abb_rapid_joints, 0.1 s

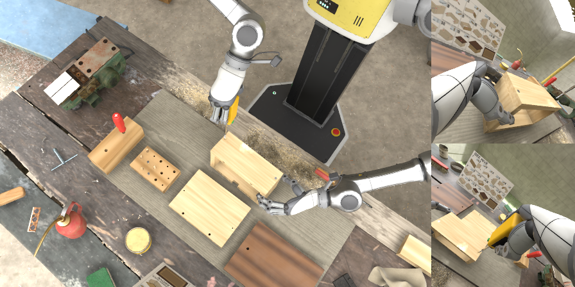R joints 99 57 -99 134 51 -70 104, 577 -80 1136, 1 1 -100, 100 10 1, 35, tips 14 25 134, 27 76 135, 7 77 135, -11 46 61. L joints 23 49 -58 91 0 12 125, 605 123 910, -4 -94 -33, -100 4 0, 83, tips 10 1 134, 26 -98 136, 7 -99 136, -11 -99 131. Torso joints 814. Base. Camera 999 182 2055, -33 -23 -92, -61 79 2
T_ROB_R: MoveAbsJ [99.1,57.5,-99.0,134.1,50.8,-69.5,104.0], vmax, fine, tool0;
T_ROB_R: g_MoveTo 35.3;
T_ROB_R: Set_thumb [14.4,24.7,133.6];
T_ROB_R: Set_index [26.9,75.8,135.5];
T_ROB_R: Set_middle [7.1,76.5,135.0];
T_ROB_R: Set_ring [-11.1,46.3,60.5];
T_ROB_L: MoveAbsJ [23.5,48.9,-58.0,91.2,-0.1,11.8,124.6], vmax, fine, tool0;
T_ROB_L: g_MoveTo 83.3;
T_ROB_L: Set_thumb [10.2,1.0,133.7];
T_ROB_L: Set_index [25.9,-98.2,135.6];
T_ROB_L: Set_middle [7.3,-98.9,135.5];
T_ROB_L: Set_ring [-10.9,-99.2,131.1];
Set_torso [814.5];
Set_base [0.0,0.0,0.0];

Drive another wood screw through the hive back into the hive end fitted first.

T_ROB_R: MoveAbsJ [99.3,57.4,-98.9,134.2,51.1,-69.8,104.4], vmax, fine, tool0;
T_ROB_R: g_MoveTo 20.2;
T_ROB_R: Set_thumb [12.4,67.7,115.6];
T_ROB_R: Set_index [23.3,51.6,127.5];
T_ROB_R: Set_middle [5.8,54.5,126.7];
T_ROB_R: Set_ring [-11.1,45.9,60.3];
T_ROB_L: MoveAbsJ [23.3,48.8,-57.7,91.1,-0.2,11.9,124.4], vmax, fine, tool0;
T_ROB_L: g_MoveTo 68.9;
T_ROB_L: Set_thumb [7.2,-48.1,127.7];
T_ROB_L: Set_index [23.4,-71.1,133.6];
T_ROB_L: Set_middle [6.8,-83.8,133.6];
T_ROB_L: Set_ring [-10.4,-91.3,131.3];
